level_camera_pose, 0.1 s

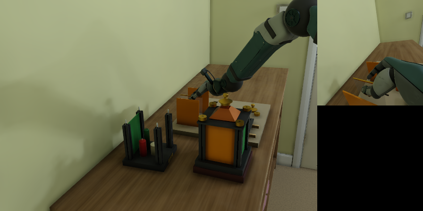R 115 444 1141, -74 61 29, 36 0 93, 12, tips 15 27 124, 16 66 126, 6 43 74. Base. Camera 1353, -2 38 92, 100 6 0
R529611535426561529536500593012t500500500i500500500m500500500 B500500500

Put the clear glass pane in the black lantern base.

R529611535426561528536500593013m500500499
